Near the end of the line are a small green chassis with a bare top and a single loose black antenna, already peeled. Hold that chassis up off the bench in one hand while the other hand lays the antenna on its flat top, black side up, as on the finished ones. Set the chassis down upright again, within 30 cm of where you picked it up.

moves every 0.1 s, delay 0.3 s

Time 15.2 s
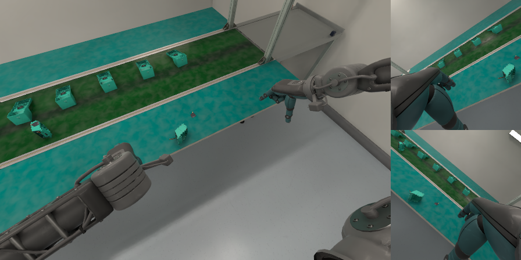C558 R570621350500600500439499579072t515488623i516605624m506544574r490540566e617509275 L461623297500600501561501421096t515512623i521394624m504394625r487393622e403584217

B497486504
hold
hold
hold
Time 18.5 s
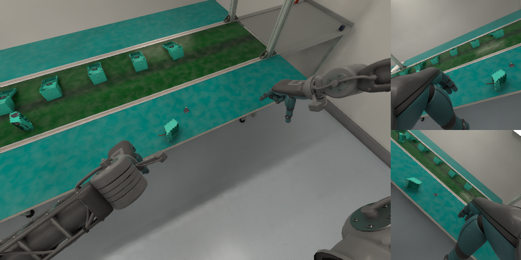C559 R570619343500600500440499580072t515488623i516605624m506544574r490540566e618506269 L460624299512598515565504425066t515491625i521412626m504409625r488410622e403588210

L499516521514492488500t500503500e505519494
L499515522514492489500
L500516522514493489500
L500516522514493489500
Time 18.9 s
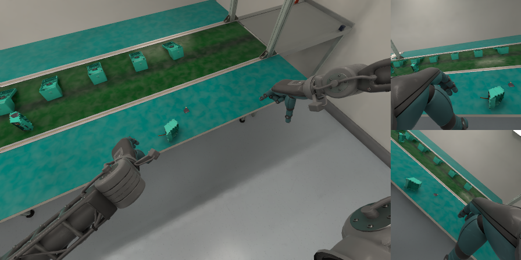C559 R570619343500600500440499580072t515488623i516605624m506544574r490540566e618506269 L460630309525590536574507433057t516486625i521415626m504413625r488411622e404596207

L500516520514493489500
L500515518515493489500
L500514516515493488500e514523495
L500515514514493488500e516522495
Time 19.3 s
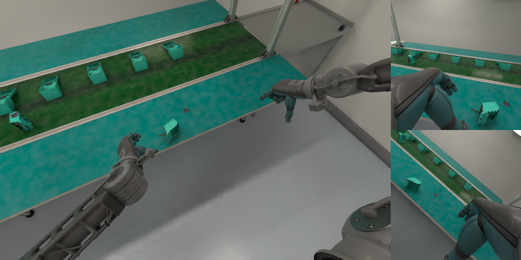C559 R567622346500600500440499580072t515488623i516605624m506544574r490540566e615510273 L457639322533576556582506443068t515495625i521412625m504412625r488411622e405609207

L501517515513493490500e519522498
L503522518510494492500
L504528522507496494500
L504533522
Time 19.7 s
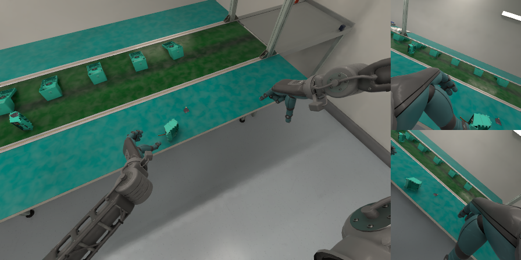C559 R567622346500600500440499580072t515488623i516605624m506544574r490540566e615510273 L457645329538557573588503452068t515495625i521412625m504412625r488411622e411619205

L504533518e521509513
L503525512
L502515507
hold
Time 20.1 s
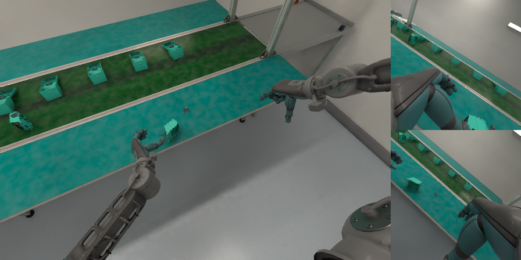C559 R570618343500600500440499580072t515488623i516605624m506544574r490540566e618506269 L462651335539545580590499457068t515495625i521412625m504412625r488411622e424623206

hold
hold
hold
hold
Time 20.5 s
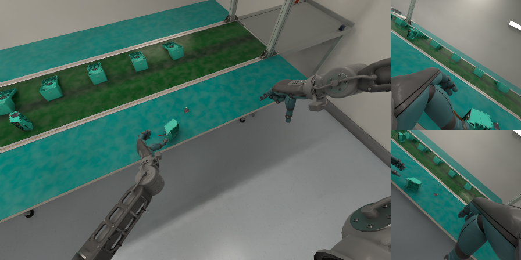C559 R570618343500600500440499580072t515488623i516605624m506544574r490540566e618506269 L463659339539545580590500457068t515495625i521412625m504412625r488411622e429624208

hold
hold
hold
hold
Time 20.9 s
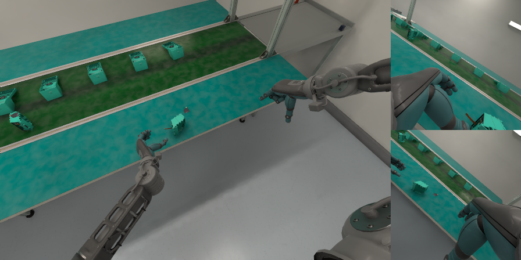C559 R570618343500600500440499580072t515488623i516605624m506544574r490540566e618506269 L463659339539545580590500457068t515495625i521412625m504412625r488411622e429624208

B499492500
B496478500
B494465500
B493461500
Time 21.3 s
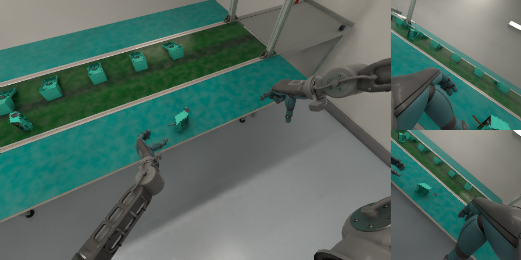C559 R570618343499600500440499580072t515488623i516605624m506544574r490540566e619506270 L463659339539546580590500457068t515495625i521412625m504412625r488411622e429624209

B494470500
B497486500
hold
hold
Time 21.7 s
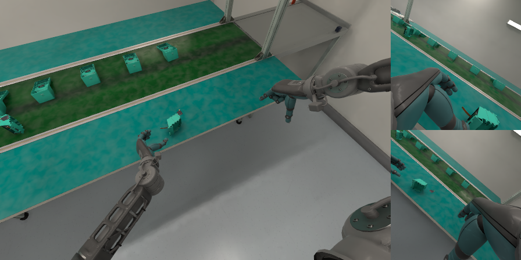C559 R570619343500600500440499580072t515488623i516605624m506544574r490540566e618508270 L463660339538545580590500457068t515495625i521412625m504412625r488411622e429625208

hold
hold
hold
hold
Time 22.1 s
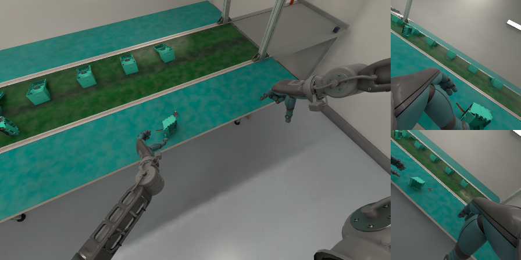C559 R566622344499600500440499580072t515488623i516605624m506544574r490540566e614510271 L458662340538546580590500457068t515495625i521412625m504412625r488411622e425628210

hold
hold
Rt500506502i499494502 L499499503500502500500
Rt500512501i499489501 L498498506500504500500
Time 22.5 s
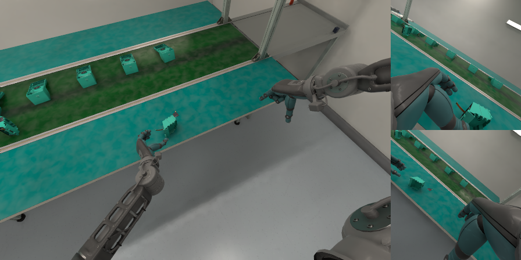C559 R567622345499600500440499580072t515488623i516605624m506544574r490540566e615510271 L459662341538545580590500457068t515495625i521412625m504412625r488411622e425628210

Rt500511501i500488501 L496499513500507500500
Rt500511499i500489497 L498502518500509500500
Rt500509495i500489489 L504509524500507500500
Rt500511489i501487483 L511517527
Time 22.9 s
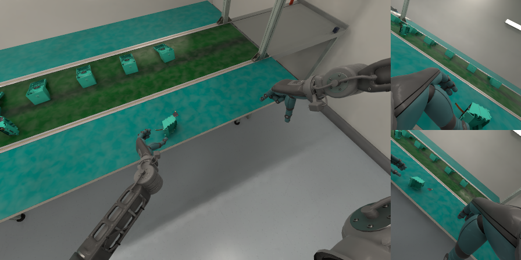C559 R567622345500600500440499580064t515493624i515600626m506544574r490540566e615510271 L459662342541545579589500455068t515495625i521412625m504412625r488411622e424627211

Rt500512484i501489486 L517521529e537500528
Rt500510486i501491492 L518521528e538495530
Rt501508492i501497498 L515517525e536490529
Rt500503497i500496499 L512512521t500496500i500505500m500505500r500505500e533490525
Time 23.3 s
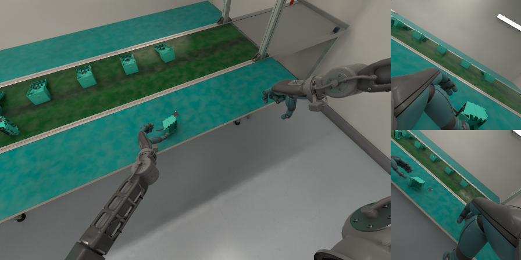C559 R567622345500600500440499580040t515508620i515582615m506544574r490540566e615510271 L461666351548545575584500446068t515495625i521412625m504412625r488411622e430625218

Rt500502499i500499500 L508508514e526493517
Rt500503499i500496499m500500499r500500499 L506506509t500496500i500505500m500505500r500505500e519495511
Rt501502500i500499500m501500500 Lt499500500i500501500m500501500r500503500e511497506
Rt501503500i501496499m500500499 Lt500493500i500505500m500502500
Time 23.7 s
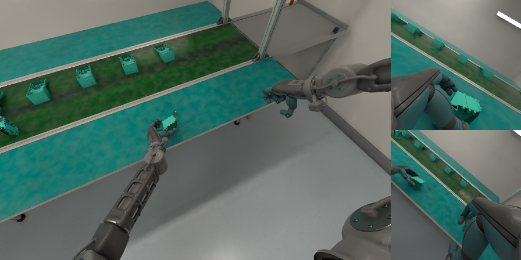C559 R567622345500600500440499580026t516518607i517574608m506544574r490540566e614510271 L467673361548545575584500446067t515494625i521413625m504412625r488412622e444622229

Rt501501500i500501500m500500501 Lt500498500i500501500m500501500
Rr500500501 Lt500493500i500505500m500503500
Rt500499500 Li500505500m500505500r500505500
Lm500505500
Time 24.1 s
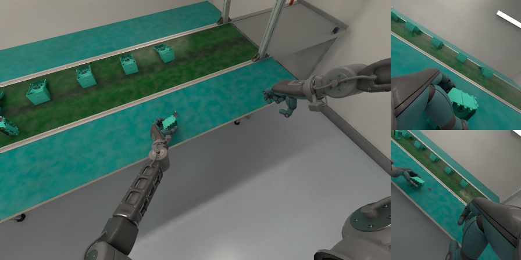C559 R567622345500600500440499580022t517521606i517571607m506544574r490540566e615510271 L469674364548545575584500447058t515491625i521418625m504417625r488417622e450621232

Lt500496500i500505500m500505500r500505500
Lt500496500i500505500m500505500r500505500
Lt500496500i500505500m500505500r500505500
Lt500496500i500505500m500505500r500502500
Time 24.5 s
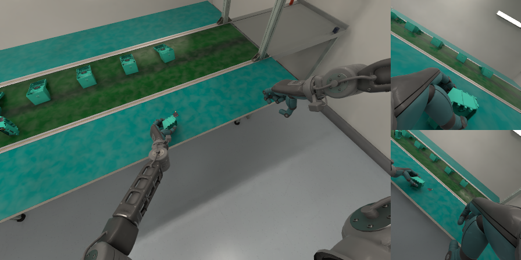C559 R567622345500600500440499580022t517521606i517573607m506544575r490540566e615510271 L469674364548546575585500447047t515484625i521424625m504421625r488420622e450621232

Lt500496500i500505500m500505500r500499500
Lt500495500i500505500m500505500
Lt500495500i500505500m500505500r500498500
Lt500495500i500505500m500505500
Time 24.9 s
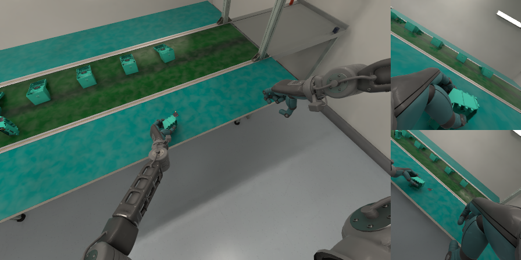C559 R567622345499600500440499580022t517521606i517573607m506544575r490540566e615510271 L469674364548546575585500447037t515480625i521429625m504427625r488425622e450621232

Lt500495500i500505500m500506500
Lt500495500i500505500m500506500
Lt500498499i500501499m500501499
Lt500491497i500504498m500503498r500501500
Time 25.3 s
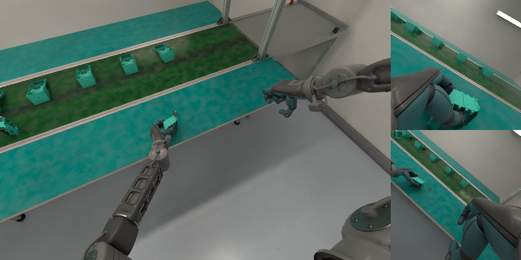C559 R567622345500600500440499580022t517521606i517573607m506544575r490540566e615510271 L469674364548546575585500447025t515475625i521435625m504433626r488423622e450621232

Lt501482495i500508497m500505497r500502500
Lt502478493i499512496m500507497r500503499
Lr500503499
Lt502481494m500508497r500503500
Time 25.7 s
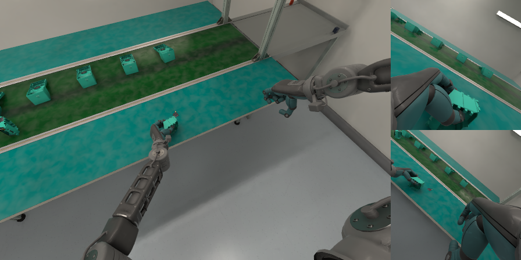C559 R567622345500600500440499580022t517521606i517573607m506544575r490540566e615510271 L469674364548546575585500447022t515473624i521437625m504434626r488423622e450621232

hold
hold
Lr500502500
R499500502500500501500
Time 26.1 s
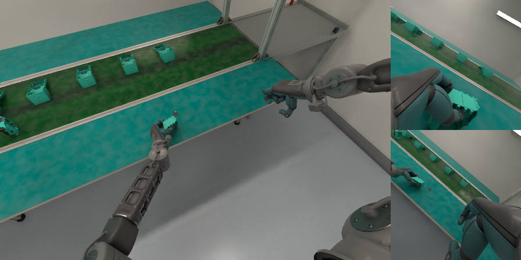C559 R567622345500600500440499580022t517521606i517573607m506544575r490540566e615510271 L469674364548546575585500447019t515470624i520437625m504435625r488426621e450621232

R497500504501500502500
R494499507502500503500 Lt501481494r500502500
R492499511504499505500
R490499515505499506500
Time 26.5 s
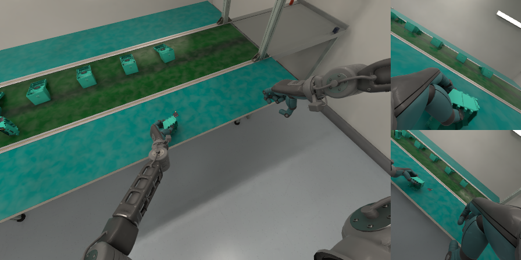C559 R566622345499600500440499580022t517521606i517573607m506544575r490540566e615511271 L469674364548546575585500447020t515471624i520437625m504435625r488429621e450621232

R488499518505500507500 Lr500503500
R486498520506500508500
R484497523507500509500
R484497526508501510500
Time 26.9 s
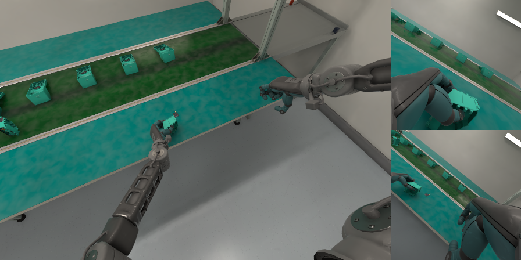C559 R563622349493600505440492579022t517521606i517573607m506544575r490540566e619515273 L469674364548546575585500447020t515471624i520437625m504435625r488430621e450621232

R483497529508502511500e516532514
R483497531508503511500e517537515 Li500512496r500503499
R483498532508504511500
R483499533509505511500
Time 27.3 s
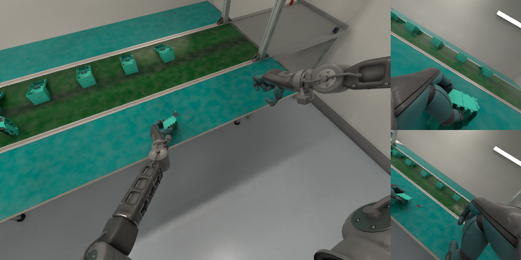C559 R556621359481597514442477578022t517521606i517573607m506544575r490540566e623523279 L469674364548546575585500447020t515471624i520437625m504435625r488431622e450621232

R482501534508506511500e509544519
R482502534507507510500e506547519
R482504533506508509500e502549519
R482508532505509509500e498550519
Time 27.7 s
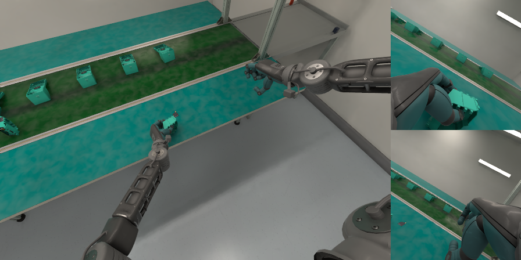C559 R549620373467591526451460578022t517521606i517573607m506544575r490540566e629539286 L469674364548546575585500447020t515471624i521437625m504435625r488431621e449621232

R481512530503510508500e493551520
R479515528501510507500
R476518525498509506500
R474522522496509505500
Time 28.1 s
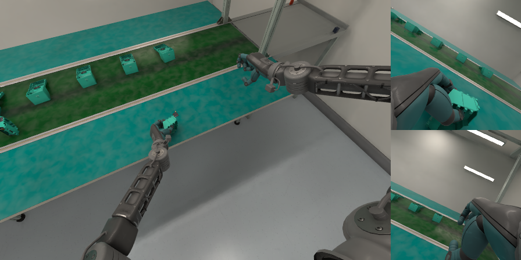C559 R544620387458583537465448578022t517521606i517573607m506544575r490540566e635557295 L472673362546546576585500448020t515471624i521437625m504435625r488431621e455620230

R470525517495508503500
R466527512493506502500
R464529508492505501500
R463529504491503500500
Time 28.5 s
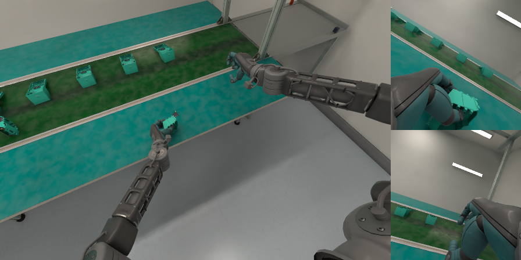C559 R534628397457581540480448583022t517521606i517573607m506544575r490540566e628578302 L472673362546546576585500448019t515471624i521437625m504435625r488431621e455620230

R463529501490502498500e464535510
R464527499490500496500e462535507
R466528496490498494500e462531505
R468526493490496493500e463526504
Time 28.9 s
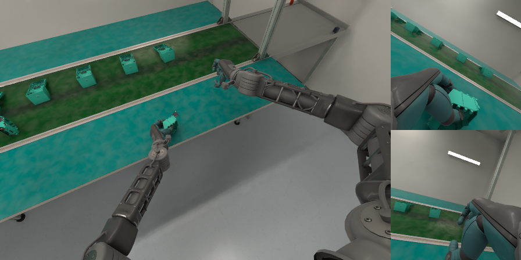C559 R519640400458584533486458590022t517521606i517573607m506544575r490540566e616595308 L472673362546546576585500448019t515471624i521437625m504435625r488431621e455620230

R469525490489495492500e464523502
R468524486489493493500e465520501
R468521483490492494500e467516500
R470519481491491495500e470514499
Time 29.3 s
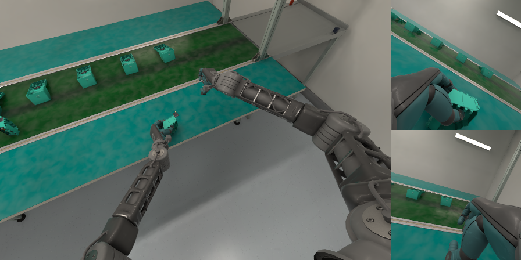C559 R502653399465591520483473595022t517521606i517573607m506544575r490540566e596609310 L469674364548546575585500447019t515471624i521437625m504435625r487431621e450621232

R473516481491491496500e473511498
R475513482492492498500e476509498
R478510483493492498500e480507498
R482508485495493499500e484506498
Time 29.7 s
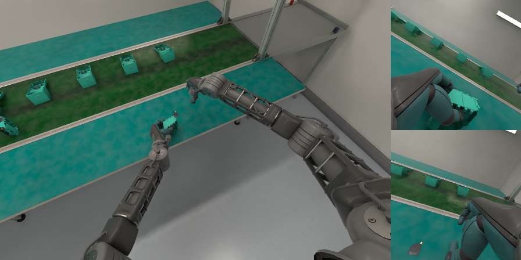C559 R488663390473596500468491594022t517521606i517573607m506544575r490540566e579618310 L469674364548546575585500447019t515471624i521437625m504435625r487431621e450621232

R486506488496494499500e487505498
R490505491497496499500
R494503495
R498500498
